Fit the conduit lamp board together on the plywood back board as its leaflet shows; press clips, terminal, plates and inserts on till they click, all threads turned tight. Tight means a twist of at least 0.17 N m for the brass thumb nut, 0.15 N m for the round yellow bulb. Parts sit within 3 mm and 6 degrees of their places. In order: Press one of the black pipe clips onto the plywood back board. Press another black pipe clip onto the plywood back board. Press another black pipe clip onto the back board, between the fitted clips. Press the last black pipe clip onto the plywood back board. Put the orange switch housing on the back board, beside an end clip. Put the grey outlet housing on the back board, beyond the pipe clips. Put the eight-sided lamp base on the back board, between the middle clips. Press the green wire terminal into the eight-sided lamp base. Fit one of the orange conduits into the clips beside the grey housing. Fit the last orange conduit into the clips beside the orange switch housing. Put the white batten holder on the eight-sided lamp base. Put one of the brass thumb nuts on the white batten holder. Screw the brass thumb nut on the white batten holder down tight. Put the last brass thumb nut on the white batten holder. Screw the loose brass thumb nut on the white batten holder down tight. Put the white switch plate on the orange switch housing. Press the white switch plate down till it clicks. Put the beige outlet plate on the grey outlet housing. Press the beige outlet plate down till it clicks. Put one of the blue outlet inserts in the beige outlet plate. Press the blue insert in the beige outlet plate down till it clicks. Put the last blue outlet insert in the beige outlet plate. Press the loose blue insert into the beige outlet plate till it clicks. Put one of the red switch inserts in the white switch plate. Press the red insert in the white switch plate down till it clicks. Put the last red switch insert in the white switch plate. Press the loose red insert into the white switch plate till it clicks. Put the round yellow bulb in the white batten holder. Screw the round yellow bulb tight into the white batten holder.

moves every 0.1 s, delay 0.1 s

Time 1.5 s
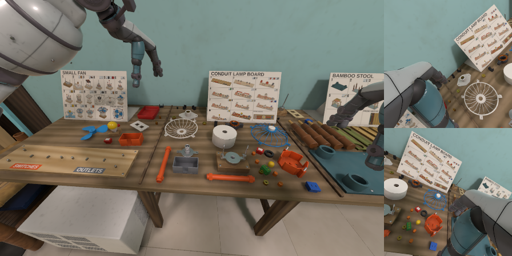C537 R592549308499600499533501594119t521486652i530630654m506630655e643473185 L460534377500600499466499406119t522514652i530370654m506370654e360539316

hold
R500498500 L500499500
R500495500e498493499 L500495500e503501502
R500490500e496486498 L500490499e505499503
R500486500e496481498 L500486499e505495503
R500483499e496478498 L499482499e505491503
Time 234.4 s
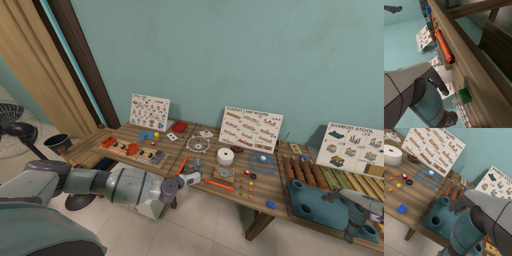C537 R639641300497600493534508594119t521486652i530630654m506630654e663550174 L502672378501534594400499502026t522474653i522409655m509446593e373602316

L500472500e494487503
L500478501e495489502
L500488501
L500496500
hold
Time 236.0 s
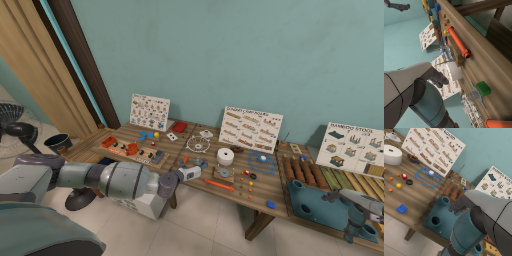C537 R639641300497600493534508594119t521486652i530630654m506630654e663550174 L502660378501534594400499502119t521513652i533375655m509371655e370596318

L500501501495500500500t500494501i501502499m500508500
L500501501489500500500t500491501i500506500m500511500
L500501502485500500500t500490501i500509500m500511500
L500502502483500500500t500490500i500509500m500511500
L500502502482500500500t500489500i500510500m500511500
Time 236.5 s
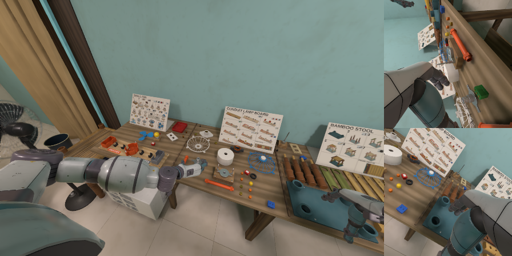C537 R639641300497600493534508594119t521486652i530630654m506630654e663550174 L502662379501553585400500502096t521501654i533384655m509385655e369590321

L500502502481500500500t500490500i500510500m500511500
L500501503481500500500t500490500i500510500m500511500
L500502503481500500500t500490500i500510500m500511500
L500502503481500500500t500490500i500510500m500511500
L500503503482500501500t500491500i500510500m500505500
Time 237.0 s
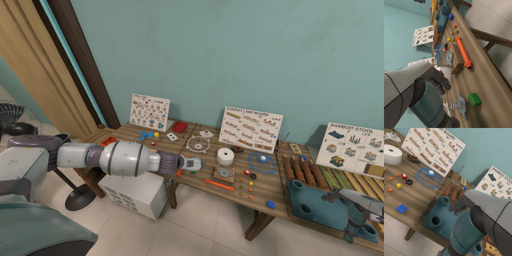C537 R639641300497600493534508594119t521486652i530630654m506630654e663550174 L502664379501578562400500502063t521485654i533400655m509403655e371579327

L500503504482500501500t500491500i500505500m500505500e510472519
L501503504481500500500t500498500i500505500m500504500
L501503504481500500500t500497500m500503500
L500503504481500501500i500503499
L499504504482500501500t501488498i500507498m500505498
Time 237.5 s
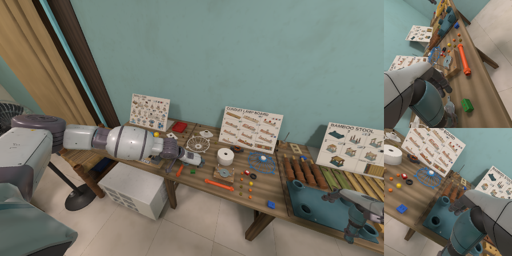C537 R639641300497600493534508594119t521486652i530630654m506630654e663549174 L502667379500593536400500502049t521478654i533408655m509408655e375568334

L500504505482500501500t500498500i500501500m500501500e515487513
L500504505482500500500m500499500e512501508
L500504504483500500500i500497501e510509505
L500508502487500500500e509510504
L500510501492500500500
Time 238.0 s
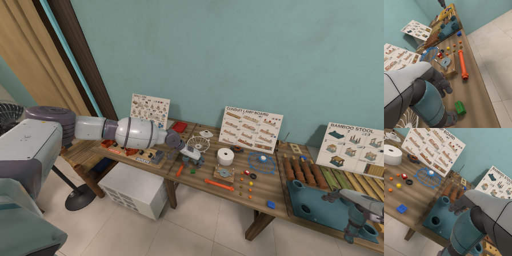C537 R639641300497600493534508594119t521486652i530630654m506630654e663550174 L502670379500600503400500503046t521475654i534409655m509409654e383564341

L501507500
L500503499499499500500
hold
hold
L500500500
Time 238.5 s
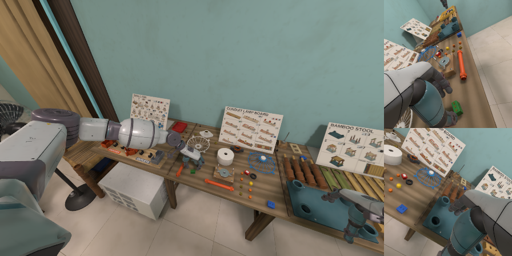C537 R639641300497600493534508594119t521486652i530630654m506630654e663550174 L502672379500600500400500502046t521475654i534409655m509409654e384566341

hold
L500503500
L499510499500501500500
L499516498
L499517498
L499515499
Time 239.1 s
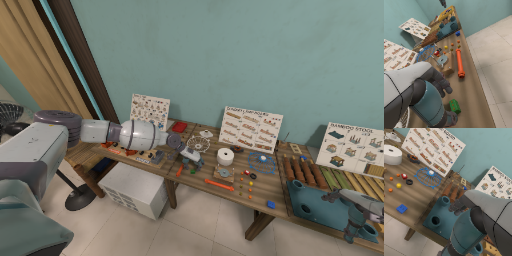C537 R639641300497600493534508594119t521486652i530630654m506630654e663550174 L502675379500600500400500503046t521475654i534409655m509409654e385568341

L500513500
L500510500
hold
L500500500
hold
